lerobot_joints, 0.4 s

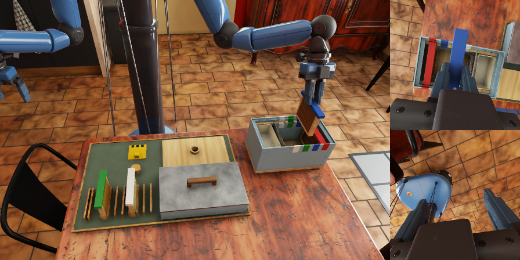R joints 29 -3 116 0 -113 -29, 364 -376 202, 0 0 -100, 0 -100 0, 94. L joints 66 28 86 21 -99 -49, 380 697 294, 42 8 -90, 20 -98 1, 21. Torso joints 817. Base. Camera 1110 353 843, -71 -4 -70, -8 100 2
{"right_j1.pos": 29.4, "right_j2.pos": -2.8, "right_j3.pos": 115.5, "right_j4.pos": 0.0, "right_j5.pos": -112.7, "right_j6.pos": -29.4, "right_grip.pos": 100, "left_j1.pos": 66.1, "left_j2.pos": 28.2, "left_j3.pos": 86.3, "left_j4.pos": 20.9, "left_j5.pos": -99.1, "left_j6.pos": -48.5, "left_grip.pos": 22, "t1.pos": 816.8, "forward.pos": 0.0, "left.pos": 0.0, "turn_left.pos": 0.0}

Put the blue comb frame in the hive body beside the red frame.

{"right_j1.pos": 29.5, "right_j2.pos": -2.8, "right_j3.pos": 115.5, "right_j4.pos": 0.0, "right_j5.pos": -112.7, "right_j6.pos": -29.5, "right_grip.pos": 100, "left_j1.pos": 68.7, "left_j2.pos": 30.5, "left_j3.pos": 78.4, "left_j4.pos": 21.2, "left_j5.pos": -94.5, "left_j6.pos": -52.9, "left_grip.pos": 0, "t1.pos": 816.8, "forward.pos": 0.0, "left.pos": 0.1, "turn_left.pos": 0.0}
